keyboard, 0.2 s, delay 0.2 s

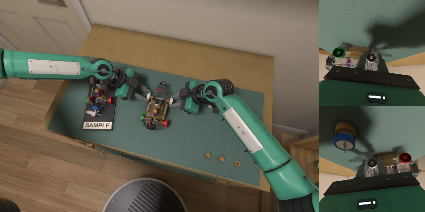R 41 654 284, -63 76 16, -24 0 -97, 29. L -70 656 313, 69 70 -17, 24 -1 97, 29. Base. Camera 700, -2 93 38, 100 3 0

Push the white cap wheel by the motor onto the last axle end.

R> a6 r1 j1 x10 L> d5 s2 x29
